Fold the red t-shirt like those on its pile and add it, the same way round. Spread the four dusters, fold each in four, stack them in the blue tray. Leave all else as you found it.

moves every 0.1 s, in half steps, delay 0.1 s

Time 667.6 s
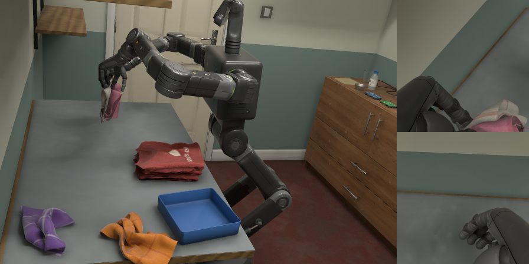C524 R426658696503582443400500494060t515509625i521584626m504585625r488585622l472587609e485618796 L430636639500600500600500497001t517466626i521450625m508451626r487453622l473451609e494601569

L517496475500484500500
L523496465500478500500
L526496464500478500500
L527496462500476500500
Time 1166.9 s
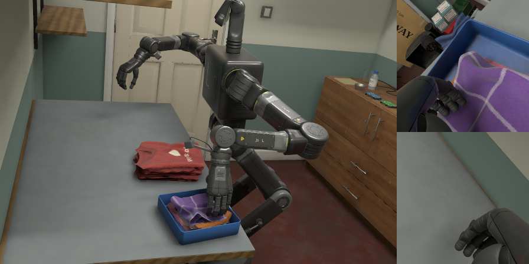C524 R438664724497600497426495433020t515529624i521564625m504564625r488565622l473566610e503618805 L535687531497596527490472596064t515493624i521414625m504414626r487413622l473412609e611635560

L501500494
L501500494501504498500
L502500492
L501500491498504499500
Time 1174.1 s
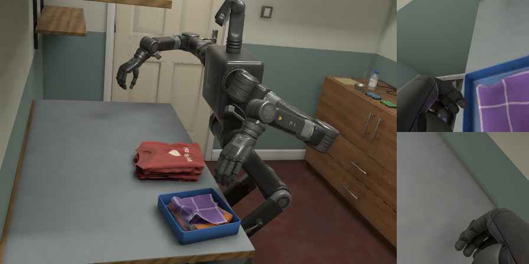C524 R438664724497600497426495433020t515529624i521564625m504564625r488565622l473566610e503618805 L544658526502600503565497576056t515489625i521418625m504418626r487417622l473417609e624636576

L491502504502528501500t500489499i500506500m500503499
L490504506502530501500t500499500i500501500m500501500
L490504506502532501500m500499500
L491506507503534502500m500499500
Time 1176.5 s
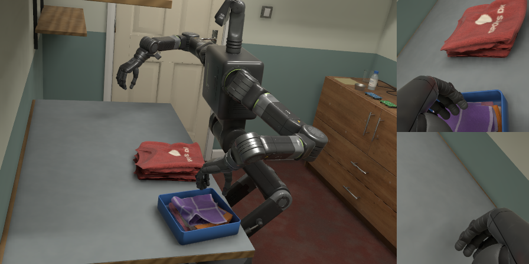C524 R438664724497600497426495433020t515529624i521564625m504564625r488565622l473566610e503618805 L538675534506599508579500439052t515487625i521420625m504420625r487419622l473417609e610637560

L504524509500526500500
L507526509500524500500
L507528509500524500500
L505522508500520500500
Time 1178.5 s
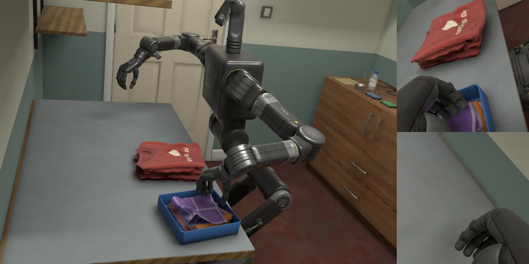C524 R438664724497600497426495433020t515529624i521564625m504564625r488565622l473566610e503618805 L539683536508599507563500422052t515487625i521420625m504420625r487419622l473417609e608637558

L499512502500498500500
L499512502500498500500
L497510501500498500500
L498510499
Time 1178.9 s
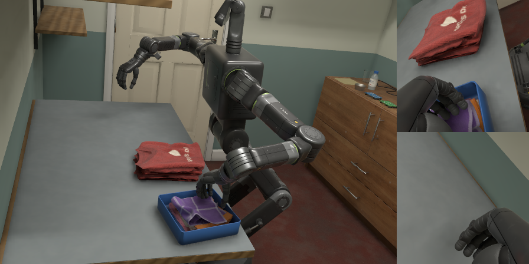C524 R438664724496600497426495433020t515529624i521564625m504564625r488565622l473566610e503618805 L540686536508599507564500423052t515487625i521420625m504420625r487419622l473417609e608637558

L497510501
L497510501
L497510501
L498510499
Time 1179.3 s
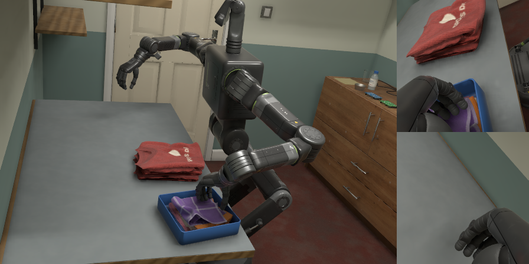C524 R438664724496600497426495433020t515529624i521564625m504564625r488565622l473566610e503618805 L540688536508599507564500423052t515487625i521420625m504420625r487419622l473417609e608637558

L500510500
L499506502
hold
hold
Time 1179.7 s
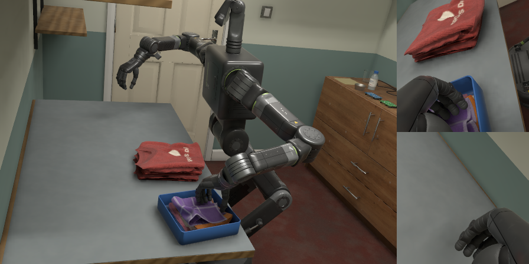C524 R438664724496600497426495433020t515529624i521564625m504564625r488565622l473566610e503618805 L540690536508599507564500423052t515487625i521420625m504420625r487419622l473417609e608638558

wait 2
L498500499m500499501
Lt500502500i500498500m500497501r500498500l500498500
L498500499500502500500e497508501
L499500497500504500500t500502500i500498500m501496500r500498500l500498500
L500500496500504500500t500503500i500498500m501495500r500498500l500498500
L499500495500504500500i500498500r500498500l500498500
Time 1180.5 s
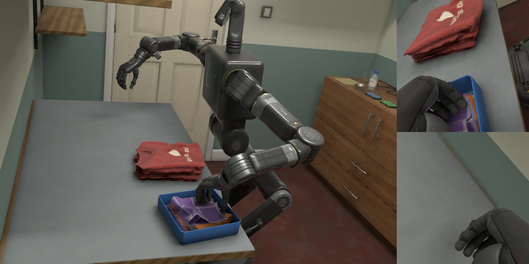C524 R438664724496600497426495433020t515529624i521564625m504564625r488565622l473566610e503618805 L540690536508599507563500423055t515488625i521418625m504418626r487417622l473415609e607638558

L499500495500504500500t500503500i500497500m500494500r500497500l500498500
L500498496499504497500t500503500l500498500
L499498497499504497500t500504500i500497500m500494500r500497500l500497500
L499500497500504500500m500495500l500498500
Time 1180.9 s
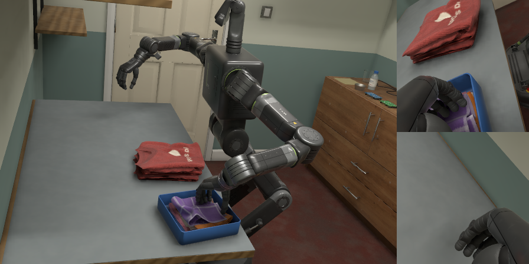C524 R438664724496600497426495433020t515529624i521564625m504564625r488565622l473566610e503618805 L540690534508599506561500421062t515491625i521415625m504413625r487414622l472412609e606638557

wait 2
Lm499498500
hold
Lm499499500
Lt500501499
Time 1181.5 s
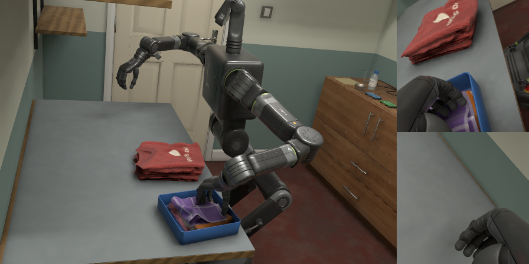C524 R438664724496600497426495433020t515529624i521564625m504564625r488565622l473566610e503618805 L540690534508599506560500420067t515493625i521413625m504411625r487413622l472410609e606638557

L498498499t500504499i500497500m500497500r500497500l500498499
L499498497499502497500t500503500
L500500496499504497500t500504500i500496500m500495500r500496500l500496499
L500500496500504500500
L499500497500504500500t500503500i500497500m500495501r500497500l499495498
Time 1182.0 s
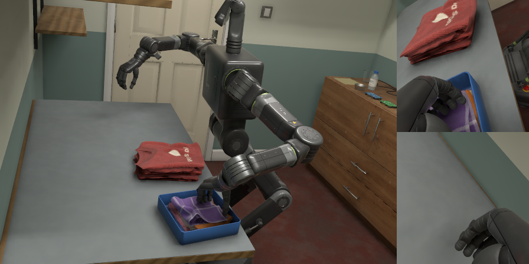C524 R438664724496600497426495433020t515529624i521564625m504564625r488565622l473566610e503618805 L541690533509599506559499419072t515497624i521410625m504409625r487410622l473411609e606637556

L499500497t500502500r500497500
L499500497t500503500i500497500m500495500r500496500l500497499
L499500497500502500500r500498500
L499498497
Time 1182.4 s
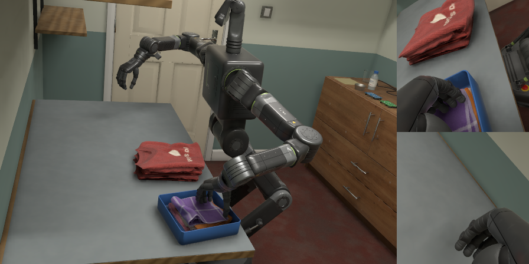C524 R438664724496600497426495433020t515529624i521564625m504564625r488565622l473566610e503618805 L541690532509599506557500418080t515500624i521407625m504404625r487406622l472405607e605637556

Lm501499500
hold
L499500502m501500500
Lm500501500
hold
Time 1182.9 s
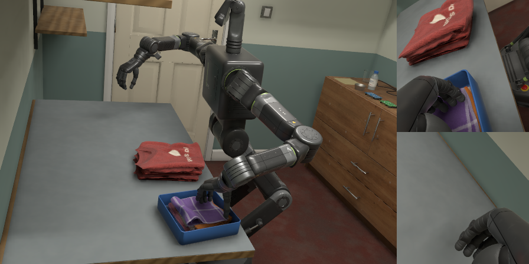C524 R438664724496600497426495433020t515529624i521564625m504564625r488565622l473566610e503618805 L541690532509599506557500418081t515501624i521406625m504404625r487405622l472404607e605637556

Lm500501501
L497490501m500501501
R499498502 L496474500
Rt500497500i500503500m500503500r500503500l500503500 L497456498498498499500m500501500
R500496500 L497446498497492501500
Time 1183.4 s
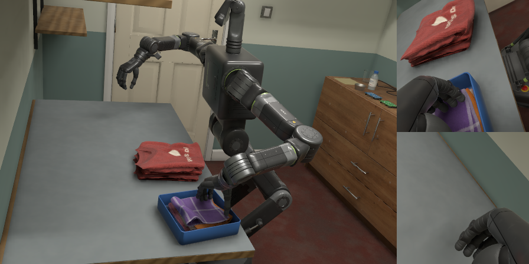C524 R438663724497600497426495433021t515529624i521565625m504565625r488566622l473567610e503618805 L541685532509599506557500418081t515501624i521406625m504405626r487405622l472404607e605636556

R500496500t500494500i500505500m500506500r500505500l500506500 L497448498499488502500
R500496500t500496500r500504500 L497458498499484502500e508510510
R499496502t500495500i500504500m500505500r500504500l500505500 L498466499497480501500
R499496502t500496500i500504500m500504500r500504500l500504500 L498470499498474499500
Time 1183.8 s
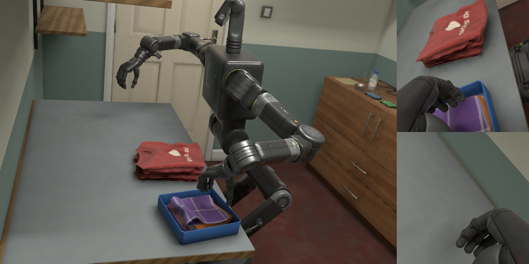C524 R438663724497600497426495433032t515523624i521570625m504571625r488571622l473573610e503618805 L541677532507600505566499425080t515501624i521406625m504405626r487405622l472404607e607637557

R501494503t500495500i500505500m500504500r500504500l499504500 L499472497498472499500
R502496501t500495500i500505500m500504500r500505500l499504500 L499474497498472499500
R502496501t500496500i500504500m500504500r500504500l500504500 L499474497498470499500t500505500i500495500m500495499r500494500l500496498
R500496500t500495500i500505500m500505500r500505500l500505500 L499474497498470499500t500510499i500490499m500489499r500491500l500492496
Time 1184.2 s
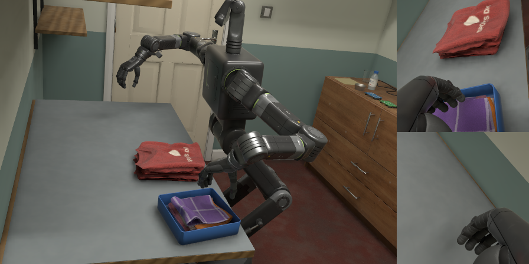C524 R439662724496600497426495433043t515518624i521576625m504576625r488576622l472578610e504617805 L541671531507600505580498440083t515502624i521404625m504405626r487404622l472403606e610637560

R500494500r500504500l500504500 L499474497498470499500t501510499i500490499m500489500r501491500
R500494500t500495500i500505500m500505500r500505500l500505500 L499474497498468499500r500493499
R501494503 L501474498498466499500l500498499e515508518
R501494503t500494500i500506500m500505500r500506500l500504500 L501476498498466499500r500498500e513510517
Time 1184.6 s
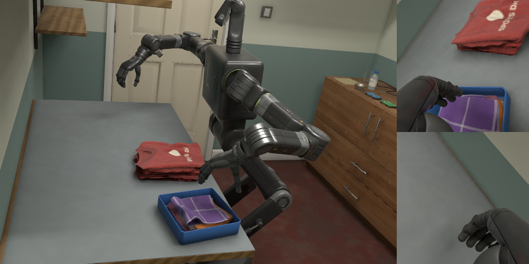C524 R439661724496600497426495433052t514513624i521581625m504581625r488581622l472584610e504617805 L541667530506600505590497456096t515512623i522394624m504394626r487395622l472396603e613637563

R502494501t501496500i500503500r500504500l500503500 L501478498498466499500
R502496501t501494500i500506500m500506500r500506500l500505499 L499478497498466499500
R502494501t500497500i500503500m500503500r500503500 L500478496497466501500
Rt500494500i500506500m500506500r500506500l500505499 L500480496497466501500
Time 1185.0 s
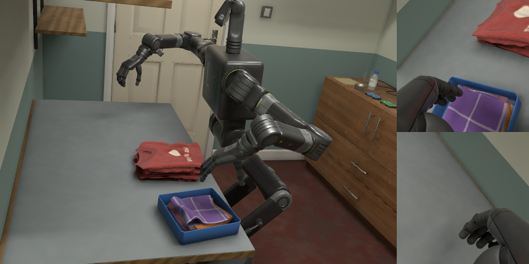C524 R440660725496600497426495433065t515507624i521587625m504587625r488588622l473589609e505617806 L542662530505600505598496482096t515512623i522394624m504393626r488393622l472396602e617638567

R500494500t500496500i500503500m500503500r500503500l500502499 L502482497498466499500
R499494502t500493500i500506500m500507500r500506500l500505498 L501482498498466499500e511504516
R501494503t500496500i500503500m500503500r500503500l500503499 L499484497498466499500
R502494501t500494500i500506500m500506500r500506500l499507497 L500484496498466499500
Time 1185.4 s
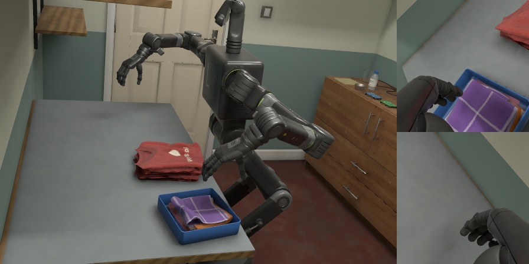C524 R440658725496600497426495433077t515501624i521593625m504593626r487594622l473593608e505616806 L542658529504600505600496507096t515512623i522394624m504393626r488393622l472396602e619639570

R502494501 L502486497498468499500
R500494500t500494500i500507500m500507500r500506500l499507497 L502488497498468499500
R500496500i500504500m500504500l499506497 L502490497498468499500
R500496500t500494500i500505500m500506500r500506500l499507497 L502490497498468499500e509500512
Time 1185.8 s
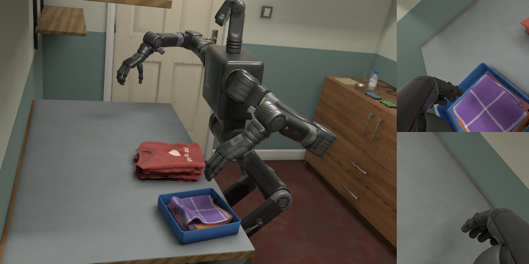C524 R441657725496600497426495433089t515495624i521599625m504599626r487599622l472597606e506616806 L543656528504600505596495527096t515512623i522394624m504393626r488393622l472396602e621638572

R502494501i500503500l500504498 L502490497498470499500e509504512
Rt500495499i500505499m501506500r500506500l500505498 L501492498498470499500
R500496500 L502494497498470499500
R499496502 L502496497498472499500
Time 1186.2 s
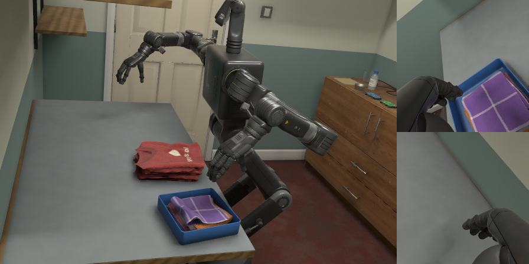C524 R442657725496600497426495433096t515488623i521605624m504606626r487606622l472603603e506615806 L544655528503600504587495550096t515512623i522394624m504393626r488393622l472396602e623637574

R501494503 L502496497498474499500
R502494501 L501496498498476499500
L501496498498476499500e502500504
R500496500 L502498497498478499500
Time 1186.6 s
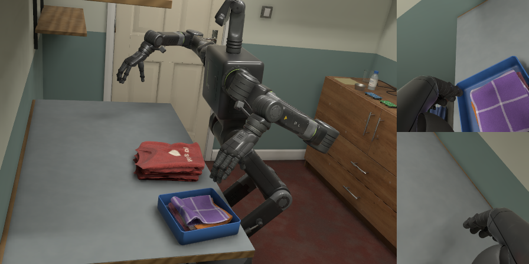C524 R442656725496600497426495433096t515488623i521606624m504606626r487607622l472603603e507615806 L545654527502600504576496564096t515512623i522394624m504393626r488393622l472396602e624636575

L502498497498480499500
R500496500 L501498498498482499500
L500498500498486499500
hold
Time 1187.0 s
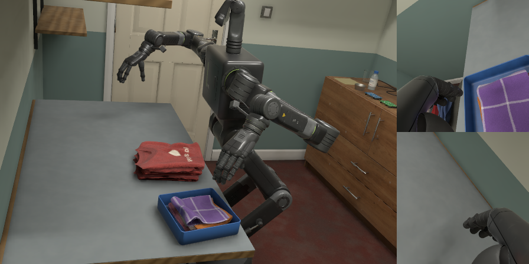C524 R443655725496600497426495433096t515488623i521606624m504606626r487607622l472603603e507615806 L545654527502600503568496574096t515512623i522394624m504393626r488393622l472396602e624635576

L498500499500498500500
L498500499
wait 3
R496500500
R495500501
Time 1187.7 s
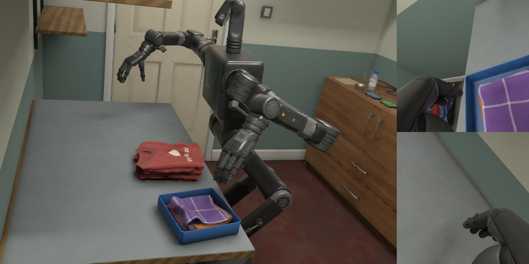C524 R443655725496600497426495433096t515488623i521606624m504606626r487607622l472603603e507615806 L545654527502600503567496574096t515512623i522394624m504393626r488393622l472396602e624635576

hold
hold
hold
hold
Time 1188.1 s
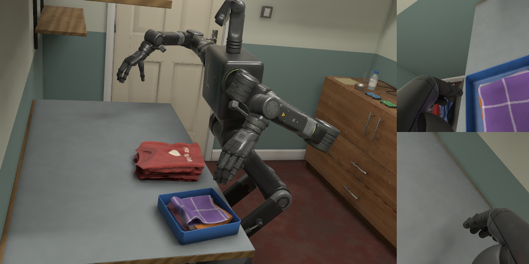C524 R442655726497600497426495433096t515488623i521606624m504606626r487607622l472603603e507615806 L545654527502600503567496574096t515512623i522394624m504393626r488393622l472396602e624635576

hold
hold
hold
hold
